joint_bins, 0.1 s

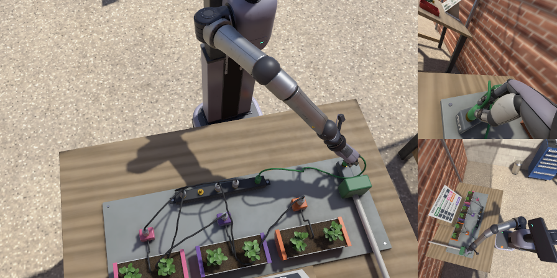R joints 103 -19 29 54 -33 -9 22, 588 211 923, -3 25 -97, 87 48 10, 7, tips 13 24 105, 20 41 105, 6 46 105, -8 34 53. Torso joints 831. Base. Camera 987 -450 2263, -42 13 -90, 30 95 0

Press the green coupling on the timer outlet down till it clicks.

125 128 128 125 128 128 127 0 128 128 128 128 128 128 128 128 128 128 128 128 128 128 128 128
